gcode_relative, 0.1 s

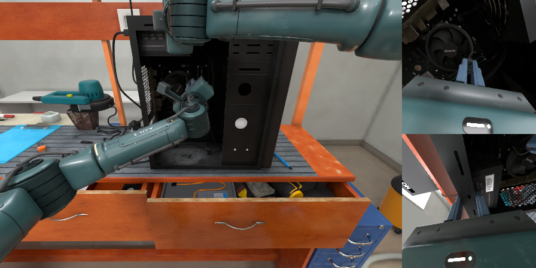R 631 73 1377, 96 29 0, 0 0 -100, 30. L 708 30 1214, 99 7 14, -5 -72 69, 10. Base. Head 0 29. Camera 122 1 1359, 88 0 -48, 0 -100 0

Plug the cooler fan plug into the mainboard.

T1 G91 G1 X0.0 Y0.0 Z0.0 A0.0 B0.0 C0.0 S0.2
T2 G91 G1 X-0.2 Y-1.5 Z3.3 A-5.9 B0.2 C-1.5 S7.2
